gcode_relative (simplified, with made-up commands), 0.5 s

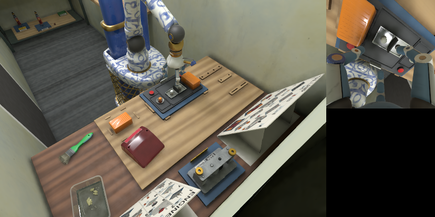R 394 21 874, 0 0 -100, 1 -100 0, 83, tips 0 -49 147, 43 25 146, -43 25 146. Base. Camera 960 -496 1574, -49 37 -79, 63 78 -2

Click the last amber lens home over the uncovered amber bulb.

M100 (base) 3.1 -98.9 0.0
